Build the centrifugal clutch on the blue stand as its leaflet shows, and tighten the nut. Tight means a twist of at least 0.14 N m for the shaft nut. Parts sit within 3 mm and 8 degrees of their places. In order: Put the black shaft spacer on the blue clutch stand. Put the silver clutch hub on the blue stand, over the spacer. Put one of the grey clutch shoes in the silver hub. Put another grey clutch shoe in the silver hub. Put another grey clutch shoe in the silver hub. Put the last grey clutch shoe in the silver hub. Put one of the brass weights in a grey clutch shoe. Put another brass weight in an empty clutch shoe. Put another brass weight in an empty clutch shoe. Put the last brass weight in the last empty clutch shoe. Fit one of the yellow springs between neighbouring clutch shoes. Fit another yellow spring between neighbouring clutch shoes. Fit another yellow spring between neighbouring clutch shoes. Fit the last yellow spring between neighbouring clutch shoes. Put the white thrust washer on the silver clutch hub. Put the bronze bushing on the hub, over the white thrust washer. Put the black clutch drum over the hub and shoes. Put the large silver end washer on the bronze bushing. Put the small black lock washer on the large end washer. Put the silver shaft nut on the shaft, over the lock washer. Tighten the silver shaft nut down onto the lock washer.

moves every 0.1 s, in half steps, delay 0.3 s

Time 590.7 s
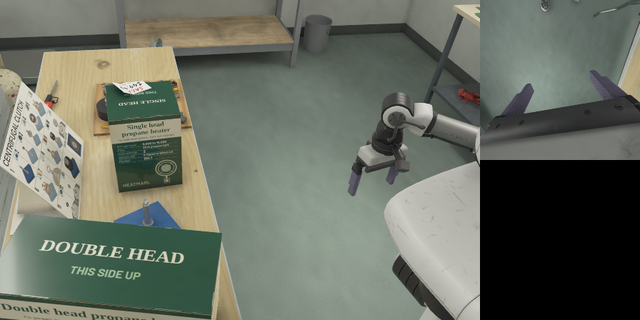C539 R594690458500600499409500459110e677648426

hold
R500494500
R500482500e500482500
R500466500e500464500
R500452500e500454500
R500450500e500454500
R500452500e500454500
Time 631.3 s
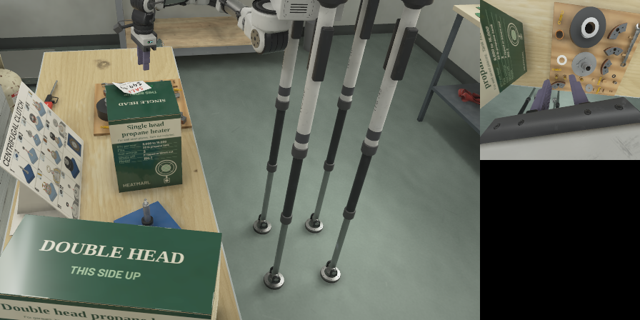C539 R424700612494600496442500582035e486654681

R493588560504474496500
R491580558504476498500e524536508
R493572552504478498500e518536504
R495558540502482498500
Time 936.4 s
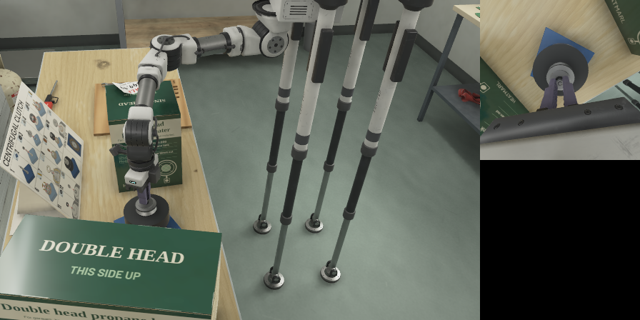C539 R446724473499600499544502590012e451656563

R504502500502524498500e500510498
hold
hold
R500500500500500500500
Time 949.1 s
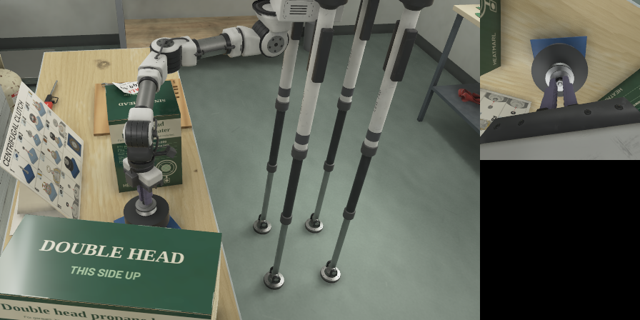C539 R446725473500600499559499419012e451659563

R498500502500608500500
R498500502500610500500
R500500502500610500500
R500500502500608500500
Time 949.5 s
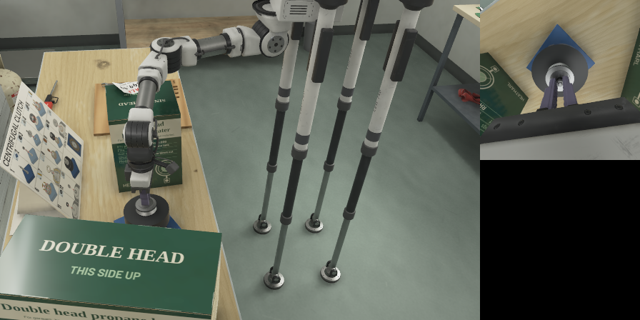C539 R446725473500600499482499402012e451658563

R500500502502608500500
R500500502502608500500
R500500502502608500500
R500500504502608500500
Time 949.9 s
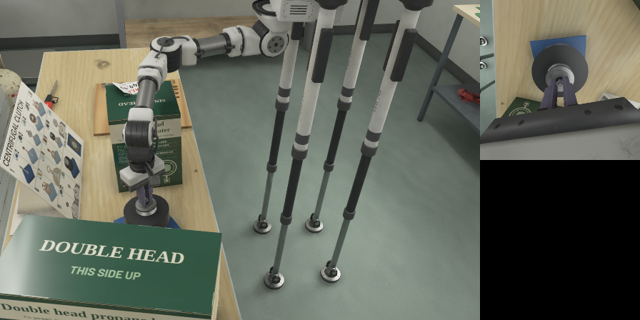C539 R446725472500600498417499445012e451658563

R500500504500608500500
R500500504500608500500
R502500502502608500500
R502500502502608500500
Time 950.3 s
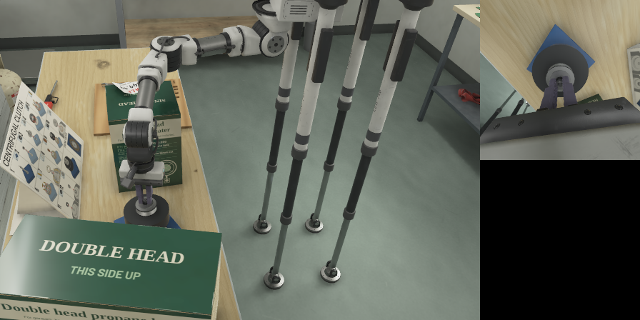C539 R446725472500600498402500522012e451657563

R502500502502608498500
R502500502500608498500
R502500502500608500500
R502500502500604500500
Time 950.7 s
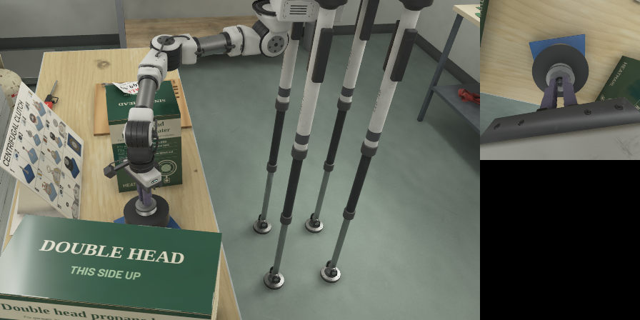C539 R446725473500600499448501586012e452656562

R502500502500580500500
R502500502500552500500
R502500500500538500500e498520500
R502500500500536498500
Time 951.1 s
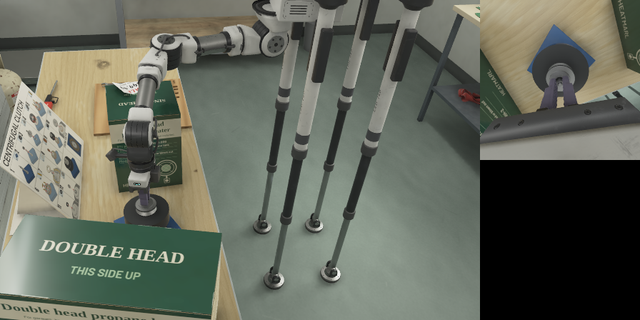C539 R446725473500600499522502597012e452655563

R502500500500536498500
R502500500500540500500
R502500500500564500500
R502500500500584500500
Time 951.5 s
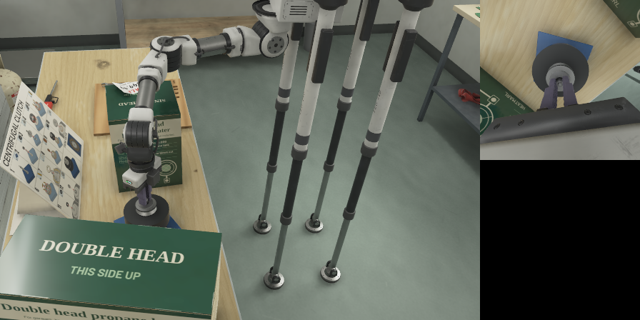C539 R446725473500600499550501586012e451658563

R502500500500560500500
hold
R502500500500504498500
hold
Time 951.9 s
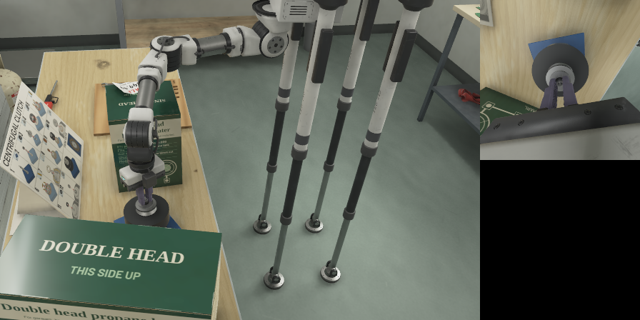C539 R446725473500600499585501553012e451657563

R502500500500500500510
R502500500500498500507
hold
hold
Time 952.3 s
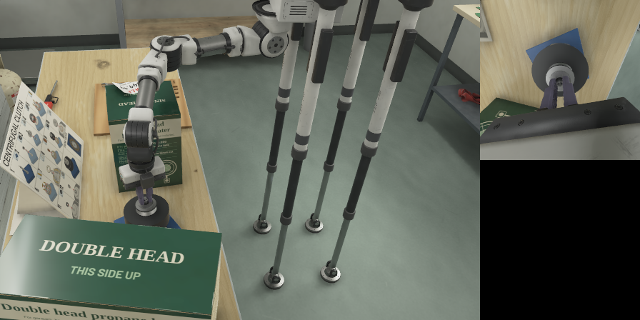C539 R446725473500600499587501549012e451657563

hold
hold
R498500500500494500500
R498500500500456500500
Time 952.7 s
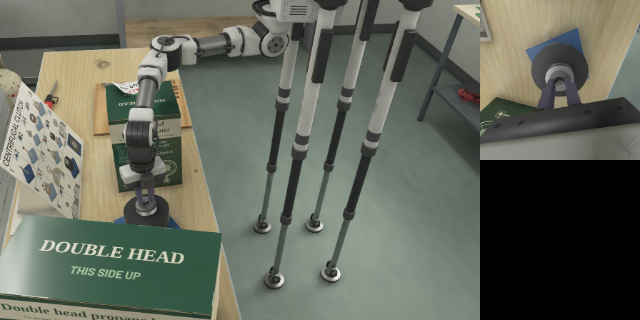C539 R446725473500600499587501550019e451657563

R500500500500414500500
R500500500500396500500
R500500500500392500500
R500498500500392500500
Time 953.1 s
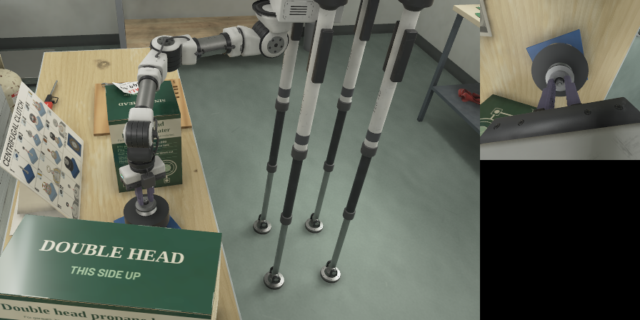C539 R446725473500600499574501568019e451657563

R500498500500392500500
R500500500500392500500
R500502500500392500500
R500500500500392500500
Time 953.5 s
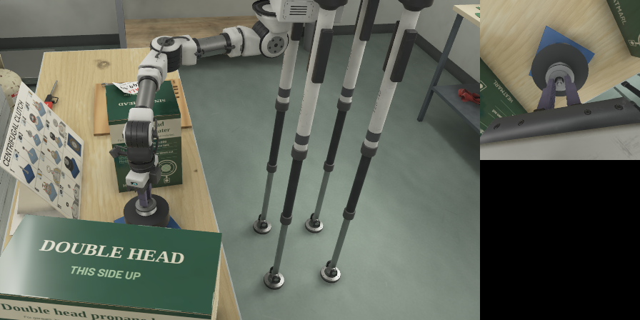C539 R446725473500600499503501600019e451657563

R500500500500392500500
R500500500500392500500
R500500500500392500500
R500500500500392500500
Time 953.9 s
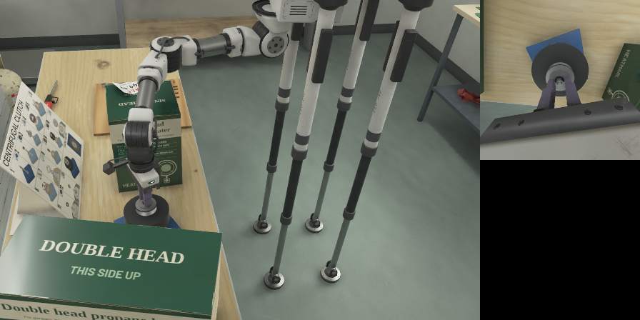C539 R446725473500600499430501571019e451658563

R500500500500392500500
R500500500500392500500
R500500500500392500500
R500500500500392500500
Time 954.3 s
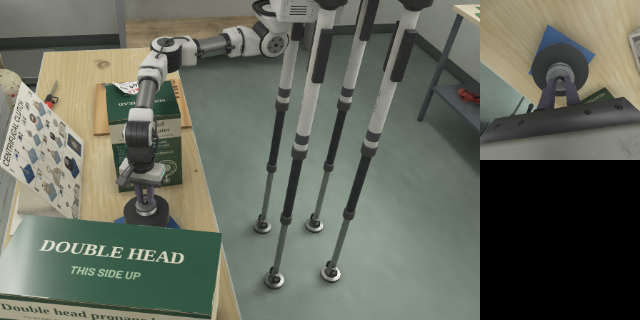C539 R446725473500600499400500499019e452658563

R500500500500392500500
R500500500500392498500
R500500500500390498500
R500500500500390500500
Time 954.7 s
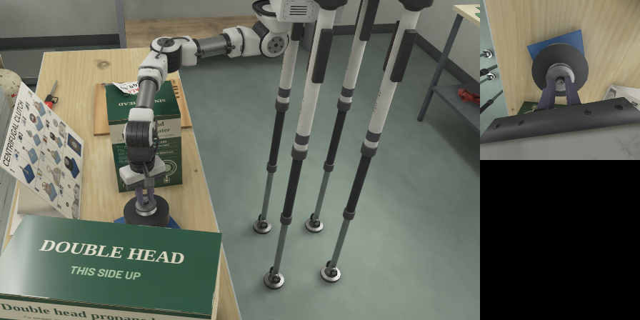C539 R446725473500600499431499427019e451658563

R500502500500392500500
R500500500500392500500
R500500500500392500500
R500500500500392500500
